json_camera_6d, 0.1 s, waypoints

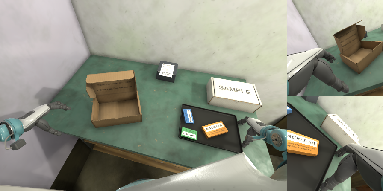R 469 179 621, 0 62 78, 31 -74 59, 96, tips 15 -12 123, 21 106 124, 4 106 125. L -330 102 531, 38 42 82, -7 90 -43, 90, tips 15 6 124, 21 -100 126, 4 -99 126. Base. Head -15 52. Camera 616, 0 -62 -79
{"right": {"position": [0.469, 0.179, 0.621], "rotation": [-0.951, -0.242, 0.193, 0.310, -0.745, 0.591], "gripper": 0.096, "thumb": [0.015, -0.012, 0.123], "index": [0.021, 0.106, 0.124], "middle": [0.004, 0.106, 0.125]}, "left": {"position": [-0.330, 0.102, 0.531], "rotation": [0.921, -0.109, -0.373, -0.066, 0.903, -0.425], "gripper": 0.090, "thumb": [0.015, 0.006, 0.124], "index": [0.021, -0.100, 0.126], "middle": [0.004, -0.099, 0.126]}, "base": [0.000, 0.000, 0.000], "head": [-0.260, 0.907]}

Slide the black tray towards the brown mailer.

{"right": {"position": [0.433, 0.171, 0.627], "rotation": [-0.954, -0.238, 0.185, 0.301, -0.751, 0.587], "gripper": 0.096, "thumb": [0.015, -0.012, 0.123], "index": [0.021, 0.105, 0.125], "middle": [0.004, 0.107, 0.125]}, "left": {"position": [-0.330, 0.101, 0.531], "rotation": [0.921, -0.109, -0.374, -0.066, 0.903, -0.425], "gripper": 0.090, "thumb": [0.015, 0.006, 0.125], "index": [0.021, -0.099, 0.126], "middle": [0.004, -0.099, 0.126]}, "base": [0.000, 0.000, 0.001], "head": [-0.260, 0.907]}
